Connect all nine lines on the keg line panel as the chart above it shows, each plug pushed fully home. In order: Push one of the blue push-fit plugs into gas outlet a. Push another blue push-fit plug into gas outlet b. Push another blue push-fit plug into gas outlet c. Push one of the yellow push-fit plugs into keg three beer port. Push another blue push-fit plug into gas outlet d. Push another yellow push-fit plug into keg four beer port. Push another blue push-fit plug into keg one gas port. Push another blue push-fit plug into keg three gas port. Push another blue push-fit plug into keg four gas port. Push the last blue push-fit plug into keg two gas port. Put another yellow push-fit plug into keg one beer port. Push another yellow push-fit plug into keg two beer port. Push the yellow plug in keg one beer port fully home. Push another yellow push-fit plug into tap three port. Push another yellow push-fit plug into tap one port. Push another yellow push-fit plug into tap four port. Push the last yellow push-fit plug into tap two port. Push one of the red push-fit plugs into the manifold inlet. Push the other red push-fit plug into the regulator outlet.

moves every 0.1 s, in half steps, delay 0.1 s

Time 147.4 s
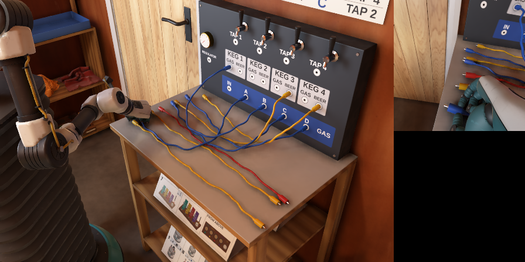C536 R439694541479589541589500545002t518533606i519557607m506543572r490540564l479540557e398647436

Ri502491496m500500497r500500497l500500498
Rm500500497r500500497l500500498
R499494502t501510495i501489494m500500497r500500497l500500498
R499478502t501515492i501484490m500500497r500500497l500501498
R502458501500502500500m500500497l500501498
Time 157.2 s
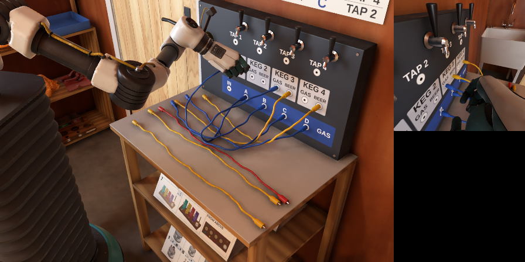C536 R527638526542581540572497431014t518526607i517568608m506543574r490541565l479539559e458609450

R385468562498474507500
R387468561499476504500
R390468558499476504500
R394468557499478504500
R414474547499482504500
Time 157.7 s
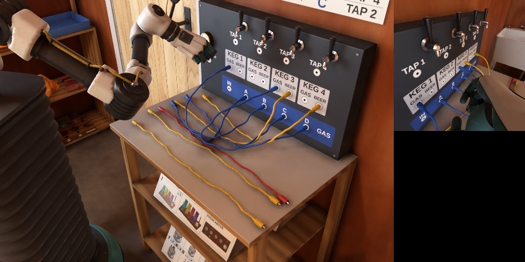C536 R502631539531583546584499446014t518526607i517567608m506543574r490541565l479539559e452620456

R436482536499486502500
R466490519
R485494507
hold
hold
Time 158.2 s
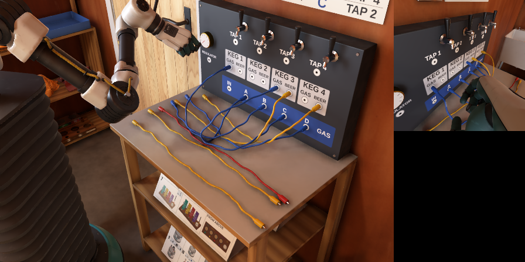C536 R491628545526584547588500453014t518526607i517567608m506543574r490541565l479539559e442631467

hold
B500500499
B499498489
B497495471
B496492454
B495490447
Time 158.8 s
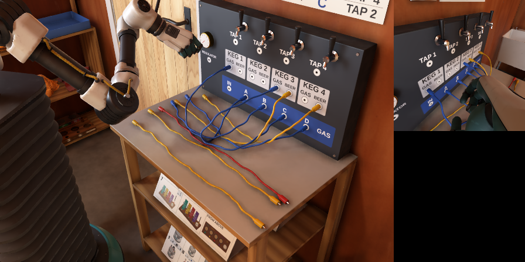C536 R494628540528584546586499449014t518526607i517567608m506543574r490541565l479539559e442631463

B495491452
B497494467
hold
hold
hold
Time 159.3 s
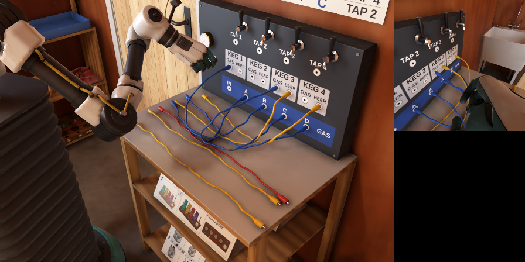C536 R504628514533584543579500439014t518526607i517567608m506543574r490541565l479539559e443632447

hold
hold
hold
hold
hold
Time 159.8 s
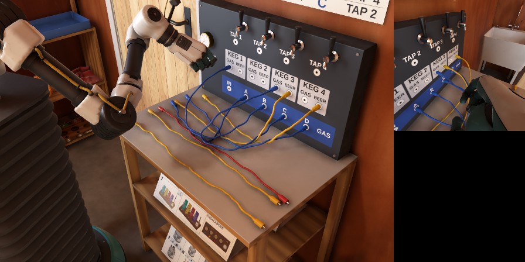C536 R504629515533584543579500439014t518526607i517567608m506543574r490541565l479539559e443631447

hold
hold
hold
R498500501
R498510501e505508494
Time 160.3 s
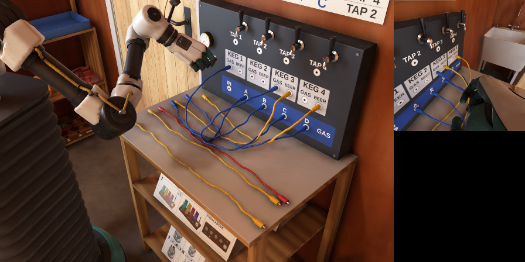C536 R504629516533584543579500439014t518526607i517567608m506543574r490541565l479539559e443631447

R498528501e507526494
R496548501e508542491
R498556501e507546489
R499552502e507544489
R498546501e509538489
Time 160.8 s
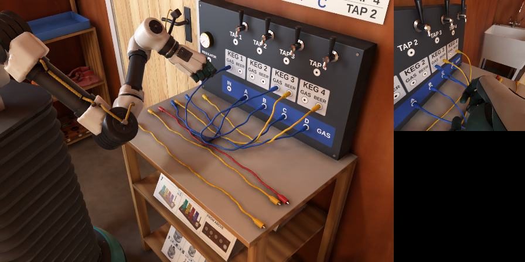C536 R504640516533584542579500438014t518526607i517567608m506543574r490541565l479539559e443641446

R496540501e512534490
R496538501e513532488
R496534501e517530488
R498522501e525520486
hold
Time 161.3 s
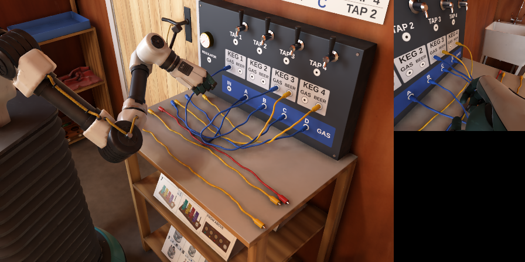C536 R504650515534584542579500438014t518526607i517567608m506543574r490541565l479539559e445648445

R498496501
hold
hold
hold
R488500514498492501500
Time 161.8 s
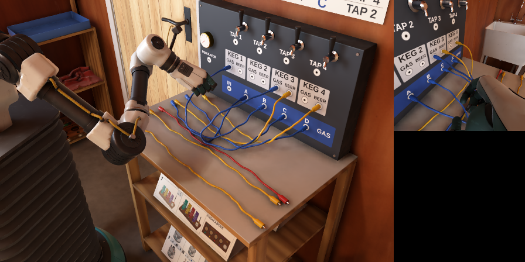C536 R504650515534584543579500439014t518526607i517567608m506543574r490541565l479539559e447650444

R476502530497480503500
R459502550495468504500
R448502562493460504500
R440506572490454503500
R441506574490452503500
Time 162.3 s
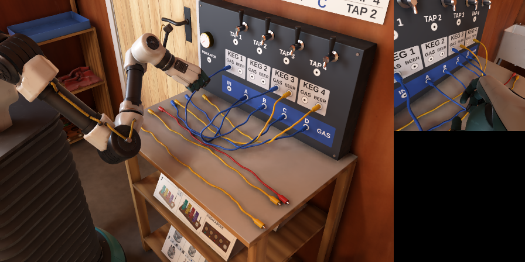C536 R496651525521587545591500458014t518526607i517567608m506543574r490541565l479539559e442656451

R440508577490450503500
R439512575490450503500
R441526576490450501500
R444544577490452501500
R452572575489456499500
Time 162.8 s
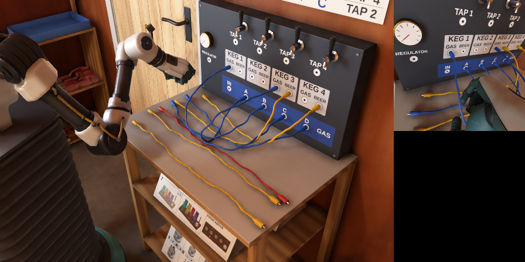C536 R479657546499591541600500503014t518526607i517567608m506543574r490541565l479539559e425666472

R459598567489460499500
R478608544491460498500
R494600523493460498500
R510570497497466497500
R514540485499474498500
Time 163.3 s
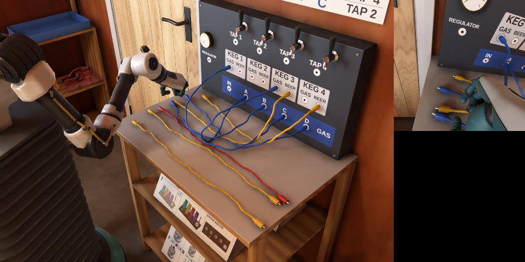C536 R474679556488594532594500533014t518526607i517567608m506543574r490541565l479539559e417669472

R510514484500484500500
hold
R498498499
hold
hold
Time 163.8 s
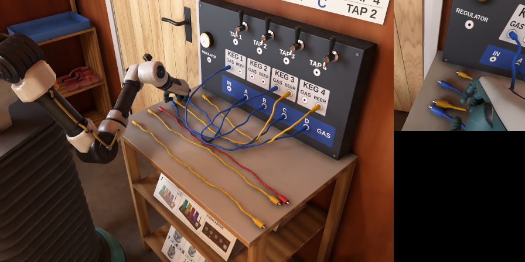C536 R476683554485594530591500542014t518526607i517567608m506543574r490541565l479539559e421668465

hold
R499496498
R501496496
hold
hold
hold
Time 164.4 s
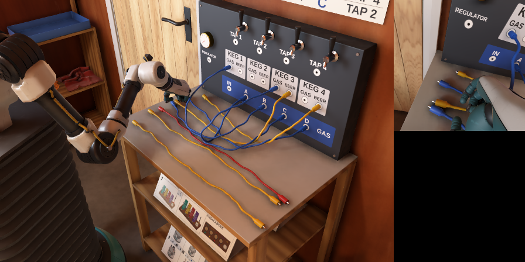C536 R476683553485594530591500542014t518526607i517567608m506543574r490541565l479539559e422668464

R488502495506502492500
R477506492511504482500
R465512488516504476500
R461510487519504473500
R460512485519506471500
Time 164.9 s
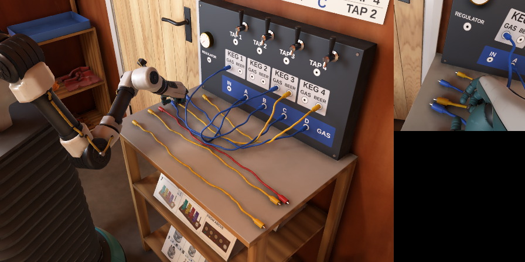C536 R473684552495593537591489540014t518526607i517567608m506543574r490541565l479539559e414671460

R462514486517506472500
R472520492513502479500
R482528495507500489500
R484524494
R479516492
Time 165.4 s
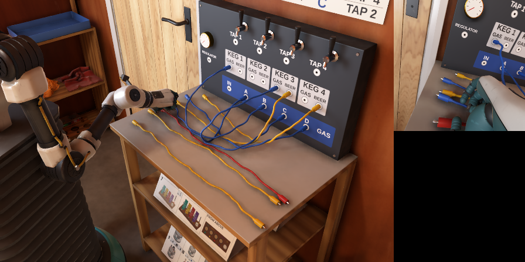C536 R467689550513587547588468535014t518526607i517567608m506543574r490541565l479539559e397675453

R476504490
R481492493
R501482502t499499500
R522474510
R546478520499500504500
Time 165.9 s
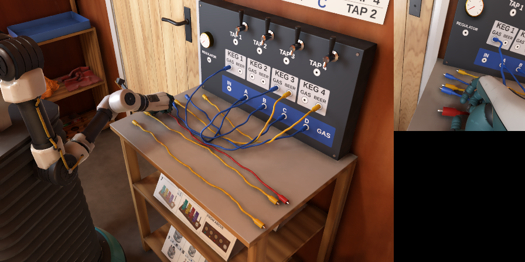C536 R463690548513587548588468535014t518527606i517567608m506543574r490541565l479539559e393675452

R557490523500500506500
R557502523498500507500
R545512518499500504500
R524518510
R507522502500500500500
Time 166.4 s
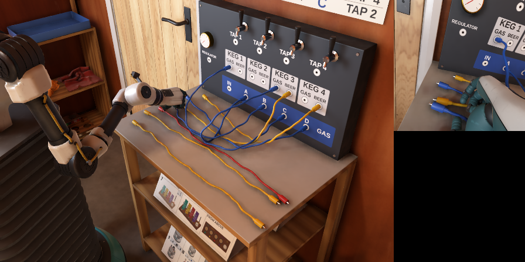C536 R476689554509588547589472535014t517526606i517567608m506543574r490541565l479539559e408673456

R488516495499500502500
R476508490499500504500
R469504488499500504500
R468504491499498504500
R473504500498494509500
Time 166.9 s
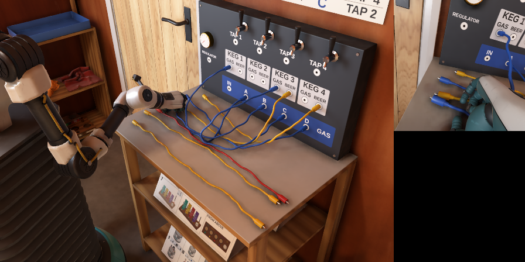C536 R473692552506588547590475536013t517528606i517567608m506543574r490541565l479539559e405674455

R480506510498490515500t500498501
R484506517497488518500
R487508519497488518500t500497501
R487506519494488516500
R486506517494488516500
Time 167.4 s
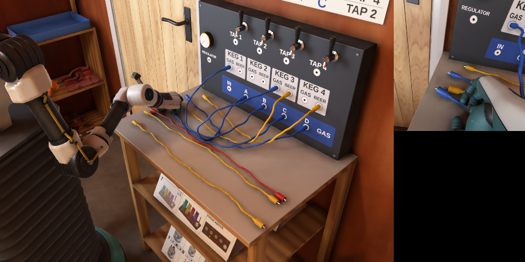C536 R469694555492589545589486543013t517527606i517567607m506543574r490541565l479539559e408673456

R484508517495488518500
R486510517495490518500
R489508512495492512500
R492508507i499502503
Rt500501500i499502504
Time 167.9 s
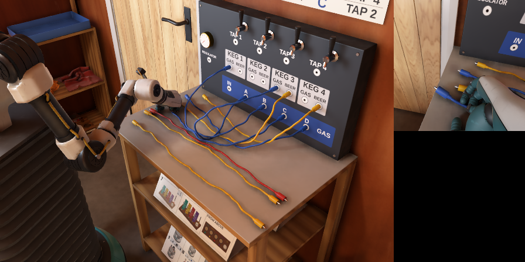C536 R466694558478589540586499551014t517525607i518566605m506543574r490541565l479539559e413672460

Ri499503505
hold
Ri499504505
hold
Ri499505505
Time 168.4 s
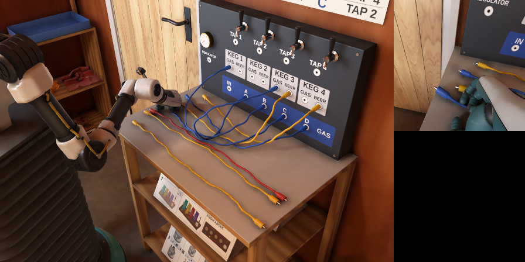C536 R466694558477589540586499551013t517526607i518566606m506543574r490541565l479539559e413672460

R495510504499500502500
hold
R495510504i498506505
R495500504
R496484501i498507506
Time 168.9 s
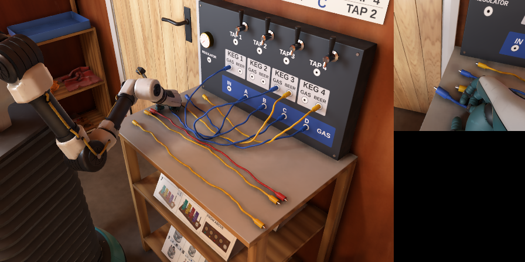C536 R466694558477589540586499551013t517526607i518566607m506543574r490541565l479539559e413672460

R498474513499504502500
R500468527498508501500
R499478544498512499500i500501500
R497494551495514497500i501497497
R494510542497512497500i501495496
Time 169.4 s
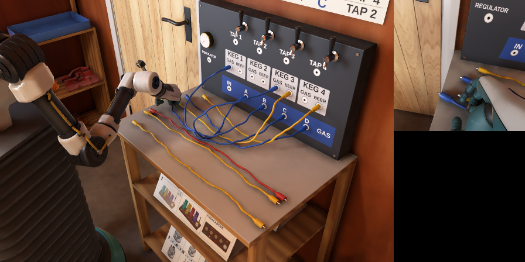C536 R466689564479589540589500546017t517526607i516572612m506543574r490541565l479539559e410671471

R494520523i501496496
R497524505
R499524498500502500500
R499516498
R498516499r500500501
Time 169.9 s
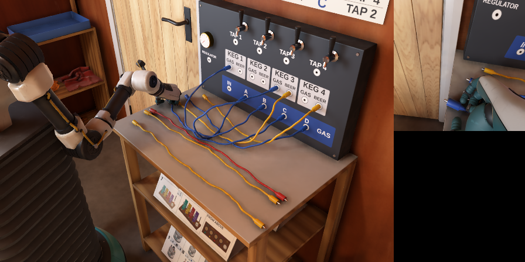C536 R465693568483590540591499542014t517526607i517567608m506543574r490540565l479539559e407671475

hold
Rm500501500
Rr500500501
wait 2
Rr500501501
R496512499495500504500
R496506499485500500500m500501501
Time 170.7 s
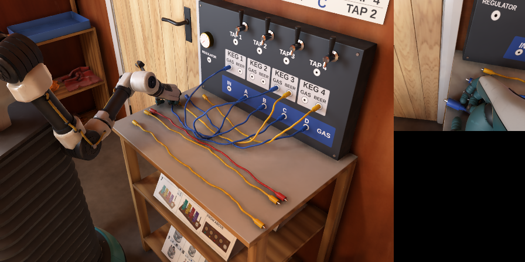C536 R466693568484590540591498542014t517526607i517567608m506544574r490540566l479539559e406672475

R498500501478502496500
R499498504473504494500m500500501r500500501
R500496508477504492500r500499500
R501496510486504496500m500500501r500500499
R500500506r500500499
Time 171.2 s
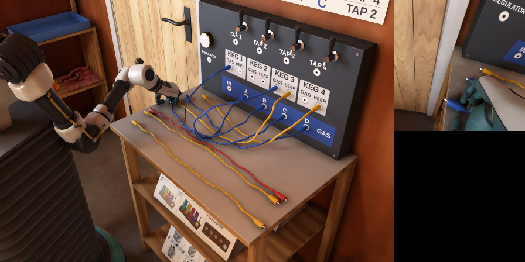C536 R466694569489596525592500540015t517526607i517568608m506544575r490540567l479539559e404670483

R499506502
R498508501m500500499
R498508499
hold
hold
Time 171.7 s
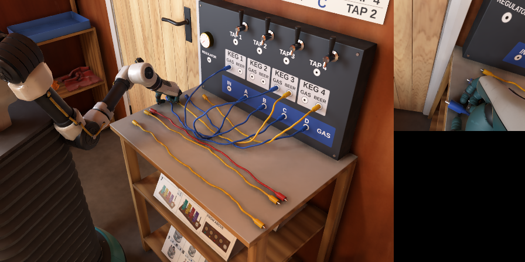C536 R466694569491597524592499539015t517526607i517568608m506544574r490540566l479539559e404669485

hold
R496504501t500505499i500495500
R496502501
Ri501495500
Ri501495500
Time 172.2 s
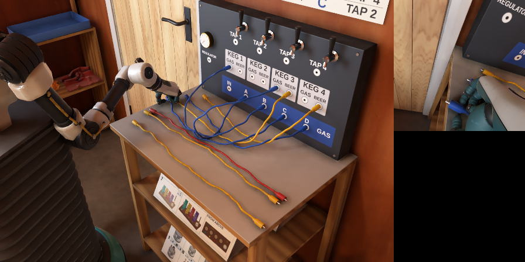C536 R466694570491597523592499539010t517529606i518564608m506544574r490540566l479539559e404669485

Ri501495500
Rt500502500i500495500
Rt500503500i500495500
Rt501501501i500499500
Rt501502499i501497498
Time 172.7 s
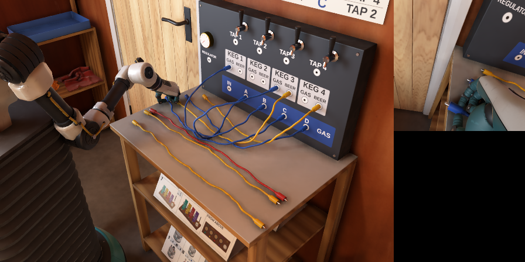C536 R466694570491597523592500539004t517532606i518558609m506544574r490540566l479539559e404669485

Rt501506497i501494496m500500497r500500497l501501498
Rt501509495i502491494
Rt501507496i502492495m500500497r500500497l501500497
Rt501508497i502491496m500500497r500500497l500500498
Rm500500497r500500497l500500498
